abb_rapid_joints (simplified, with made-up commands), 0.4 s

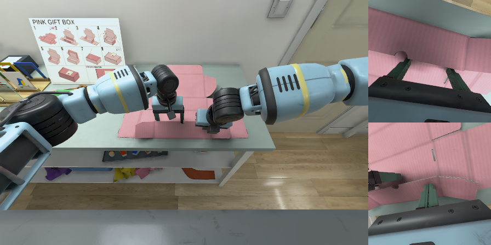R joints 128 28 -118 112 66 -58 96, 507 -84 841, 35 12 -93, -1 -99 -14, 0. L joints 103 16 -84 77 75 -88 61, 558 60 815, 1 0 -100, -1 100 0, 90. Torso joints 391. Base. Head 0 53. Camera 189 0 1286, 60 0 -80, 0 -100 0
T_ROB_R: MoveAbsJ [127.9,27.6,-117.7,112.4,66.3,-57.6,96.1], v10, fine, tool0;
T_ROB_R: g_MoveTo 0.1;
T_ROB_L: MoveAbsJ [103.0,15.7,-84.4,76.9,75.2,-87.9,61.4], v10, fine, tool0;
T_ROB_L: g_MoveTo 89.5;
Set_torso [390.5];
Set_base [0.0,0.0,0.0];
Set_head [-0.1,53.0];

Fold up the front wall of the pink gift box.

T_ROB_R: MoveAbsJ [129.7,27.5,-118.0,115.5,65.8,-59.7,99.8], v40, fine, tool0;
T_ROB_R: g_MoveTo 5.0;
T_ROB_L: MoveAbsJ [102.0,15.7,-84.8,76.5,75.1,-87.1,60.8], v20, fine, tool0;
Set_base [0.1,0.1,0.0];
